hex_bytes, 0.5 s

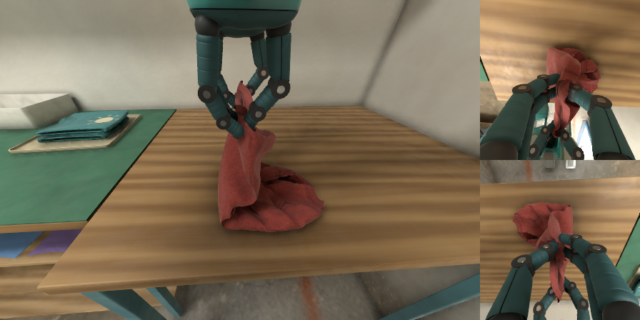R 2 73 186, -1 100 10, -100 0 -7, 0, tips 0 -8 146, 12 6 148, -12 5 147. L -4 75 297, 1 100 -5, 100 0 8, 0, tips 0 10 146, 12 -6 147, -12 -5 147. Base. Head 0 36. Camera 254, 0 58 81, 100 0 0

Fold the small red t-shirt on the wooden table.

7EDB1176F80F7EB803FFF800800800800800800800800800811508780800800800FFF800800800800800800800800800800800800800800
